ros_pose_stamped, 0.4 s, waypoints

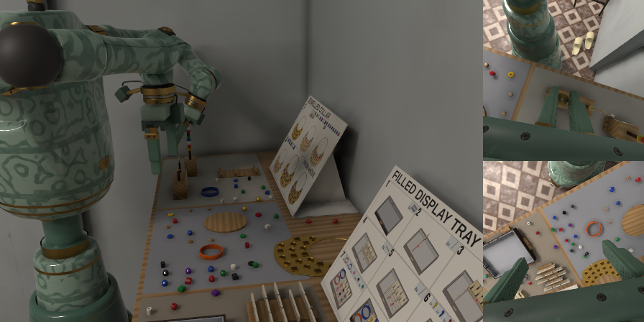R 364 -183 286, 0 0 -100, 0 100 0, 110. L 253 287 186, -49 -16 -86, -32 95 0, 16. Base. Camera 651 -1083 591, -13 94 -32, 99 13 -4
right_pose: {position: {x: 0.3640, y: -0.1829, z: 0.2864}, orientation: {x: 0.000, y: -1.000, z: 0.000, w: 0.000}}
right_gripper: {position: 0.1100}
left_pose: {position: {x: 0.2533, y: 0.2867, z: 0.1859}, orientation: {x: 0.156, y: -0.951, z: 0.041, w: 0.262}}
left_gripper: {position: 0.0161}
base: {forward: 0.0000, left: 0.0000, turn_left: 0.000}

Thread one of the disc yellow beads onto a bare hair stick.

right_pose: {position: {x: 0.3645, y: -0.1829, z: 0.2855}, orientation: {x: 0.000, y: -1.000, z: 0.000, w: 0.000}}
left_pose: {position: {x: 0.2539, y: 0.2865, z: 0.1324}, orientation: {x: 0.156, y: -0.952, z: 0.042, w: 0.261}}
left_gripper: {position: 0.0129}
base: {forward: 0.0002, left: 0.0002, turn_left: 0.000}
